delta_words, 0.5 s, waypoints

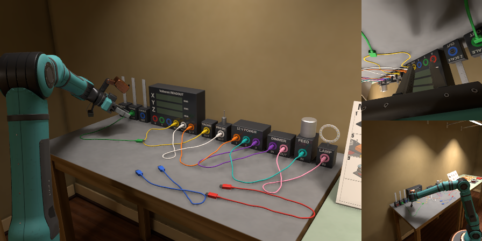R -258 474 1427, 76 61 23, -28 -1 96, 33. Camera 561, -1 34 94, 100 3 0

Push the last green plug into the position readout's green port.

R right 32 down 4 near 108 tipnear 1 cw 33 tipright 3
